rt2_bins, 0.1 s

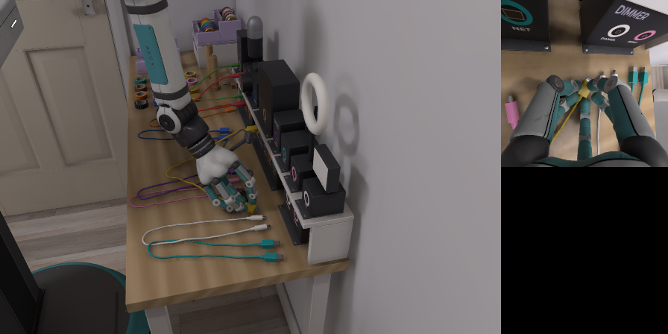R 606 -159 21, 48 -36 -80, -76 -62 -18, 23, tips 0 -20 146, 19 -6 146, 12 16 147, -9 15 146, -17 -7 145. Base. Camera 469 -896 682, 16 78 -60, 97 -22 -2

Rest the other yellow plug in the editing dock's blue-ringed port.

0 128 128 127 128 128 128 234 128 130 128 126 129 127 127 126 127 129 126 127 130 129 127 128 128 128
